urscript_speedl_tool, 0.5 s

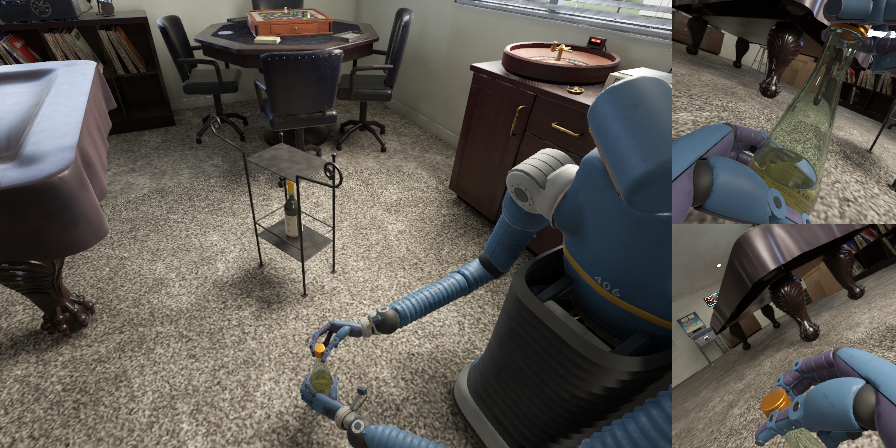R -38 988 659, -59 21 -78, -81 -6 59, 22, tips 15 28 146, 25 67 144, 7 64 146, -9 35 58. L -32 1161 679, -7 41 91, 99 12 2, 74, tips 15 -1 146, 23 -89 143, 6 -91 144, -11 -95 138. Camera 1270, 0 60 80, 100 0 0

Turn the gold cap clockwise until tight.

speedl(in_tool([0.000, 0.001, 0.001, -0.29, -0.02, 0.06]), a=5) # right
rq_move(240) # right
set_thumb([0.000, 0.000, 0.000]) # right
set_index([0.000, 0.000, 0.000]) # right
set_middle([0.000, 0.000, 0.000]) # right
set_ring([0.000, 0.000, 0.000]) # right
speedl(in_tool([0.000, 0.000, -0.001, 0.00, 0.00, 0.00]), a=5) # left
rq_move(127) # left
set_thumb([0.000, 0.000, 0.000]) # left
set_index([0.000, 0.000, 0.000]) # left
set_middle([0.000, 0.000, 0.000]) # left
set_ring([0.000, 0.000, 0.000]) # left
